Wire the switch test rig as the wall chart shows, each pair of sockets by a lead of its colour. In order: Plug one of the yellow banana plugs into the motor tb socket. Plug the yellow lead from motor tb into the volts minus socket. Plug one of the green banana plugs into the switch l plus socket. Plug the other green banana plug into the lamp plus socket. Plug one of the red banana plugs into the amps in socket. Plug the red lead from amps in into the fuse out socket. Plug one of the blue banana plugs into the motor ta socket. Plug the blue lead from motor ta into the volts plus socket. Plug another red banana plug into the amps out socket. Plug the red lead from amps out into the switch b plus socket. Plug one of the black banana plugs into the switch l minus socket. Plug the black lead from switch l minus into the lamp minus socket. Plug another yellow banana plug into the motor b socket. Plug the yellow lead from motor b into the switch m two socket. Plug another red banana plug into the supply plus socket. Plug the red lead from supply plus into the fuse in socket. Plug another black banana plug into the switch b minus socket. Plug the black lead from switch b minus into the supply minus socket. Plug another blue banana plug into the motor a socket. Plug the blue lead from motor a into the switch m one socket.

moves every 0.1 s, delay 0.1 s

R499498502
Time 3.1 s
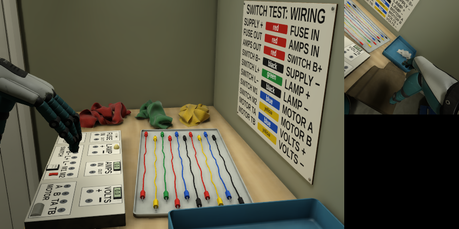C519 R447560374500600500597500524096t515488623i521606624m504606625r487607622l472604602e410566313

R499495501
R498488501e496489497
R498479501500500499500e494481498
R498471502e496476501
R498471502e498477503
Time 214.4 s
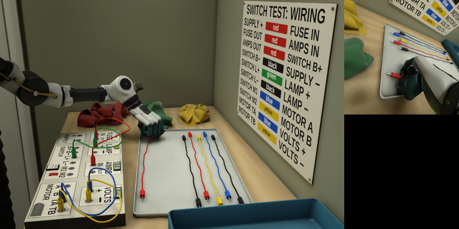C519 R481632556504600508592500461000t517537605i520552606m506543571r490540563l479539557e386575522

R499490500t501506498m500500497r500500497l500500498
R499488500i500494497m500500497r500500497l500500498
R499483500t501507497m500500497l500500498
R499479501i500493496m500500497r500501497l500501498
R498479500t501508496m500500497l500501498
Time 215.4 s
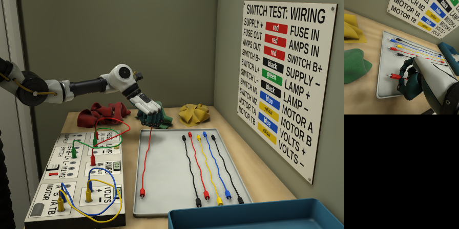C519 R481622556504600508592500461000t517537606i522551608m506545563r490542557l478541551e386575522

Rt502510495r500502499
R500491500499499500500t502509496
R502480500496497500500t502505497i500495497m500500501r500500501l500499501
R505465500493495499500t502504498i500496498m500499503r500499503l501499502
R507453500491493499500m500499504r500499504l501499503
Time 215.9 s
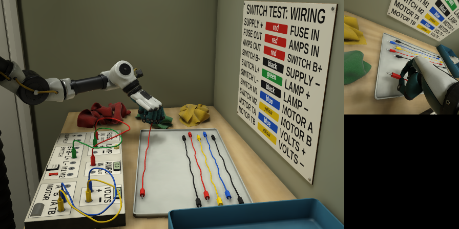C519 R482617556504600505593498464000t516537606i519552608m506545563r490543556l478541551e386574523

R508445499489491500500r500499503l501499503
R509441499488491500500
R509442499488491500500t501506497i501495497
R509441500488491499500
R509442500488491499500t501508497i501493496r500500499l500500499
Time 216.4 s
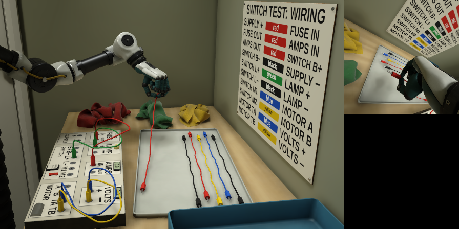C519 R487590555505599487597492479000t517537606i519552608m507544567r490541560l479540555e392566527

R509442500488491499500
R509443499488491499500t502509496i502492495m500501499r500501498l500501498
R509443499489491500500
R509443499489491500500t502510495i502491494m500501498r500501498
R508442499488491499500
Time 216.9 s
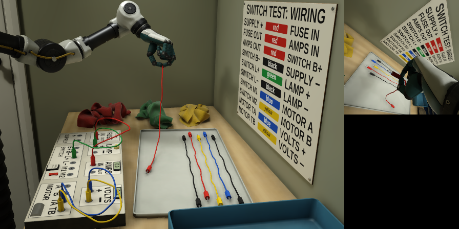C519 R492562554510594468599489496000t517538607i519552608m507545566r490542558l478541553e399551532

R508443498488491499500t502511494i502490493m500500498r500501498l500501499
R507447496489491499500
R504457489490492499500
R500469480491493499500
R496485470493494499500
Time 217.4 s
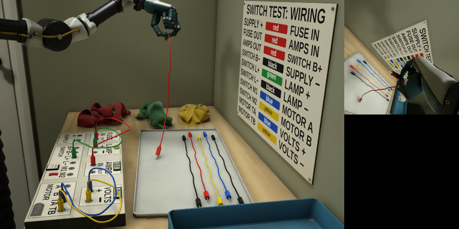C519 R497537550517586452598488514000t517538607i520552608m507545564r490543556l478542551e404535534

R492497461494495499500
R489506455495496500500
R488508452495496500500
R488510452494496500500t502512493i502488492m500500499l500500499
R488510452494497500500
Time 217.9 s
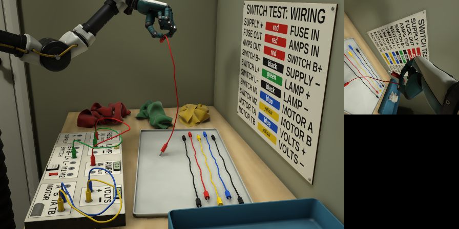C519 R493538529522581446597489523000t517538607i520552608m507545564r490543556l478542551e405549526

R488510453495497500500
R488509453495496500500
R487510453494496500500
R486511454494496500500
R485515457495497500500
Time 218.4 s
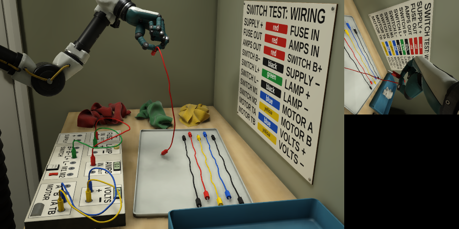C519 R488544504527576440595491531000t517538606i519552608m507545563r490543556l478542551e404565510

R482520460495497500500
R479527464495497500500
R476532468495496500500
R475534471495496500500
R473536471495496500500
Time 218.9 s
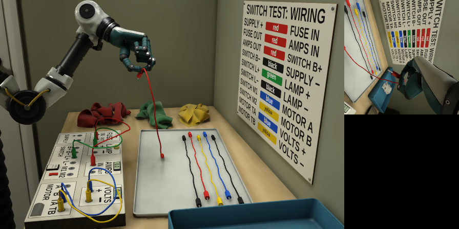C519 R479557485531570436592494538000t517538606i519552608m507545563r490543556l478542551e398580486

R473537471495497500500
R473538470495497499500
R473538470495496499500
R473538470495496500500
R473538471495496500500
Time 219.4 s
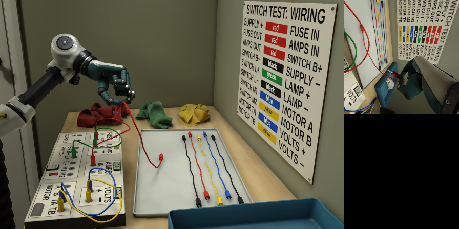C519 R466576470536564432590496544000t517538606i519552608m507545563r490543556l478542551e379587452

R474538473496496500500
R476539479496497500500
R480540486497498501500
R485539495498499501500
R489537502
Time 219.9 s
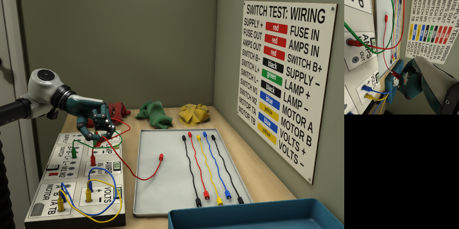C519 R455596458540559430587499549000t517538606i519552608m507545563r490543556l478542551e362575424

R492530506
R495521506
R497511504
R499504502
hold
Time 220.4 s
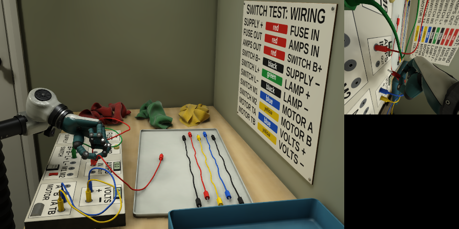C519 R452608460540559430587500549000t517538606i519552608m507545563r490543556l478542551e351585432

hold
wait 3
R501499501
hold
hold
hold
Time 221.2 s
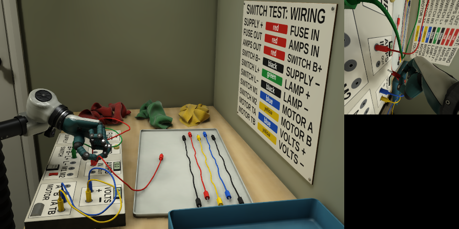C519 R452608460540559430587500549000t517538606i519552608m507545563r490543556l478542551e351585432

hold
hold
hold
hold
hold
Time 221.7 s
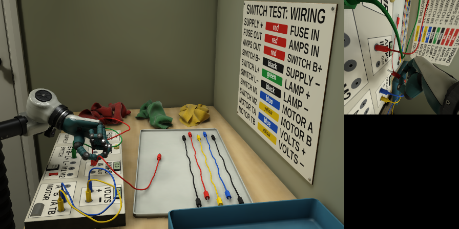C519 R452608460540559430587500549000t517538606i519552608m507545563r490543556l478542551e351585432

hold
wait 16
R498504506496500498500
R496509511492500496500
R495511513492500496500
R497508510494500497500
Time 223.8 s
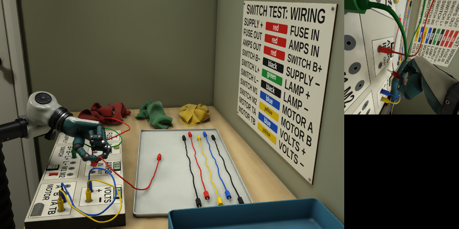C519 R451610461541555427587500549000t517538606i519552608m507545563r490543556l478542551e347589439

R498507505497500498500
R499507502
R500505501
R499503501
R498501502
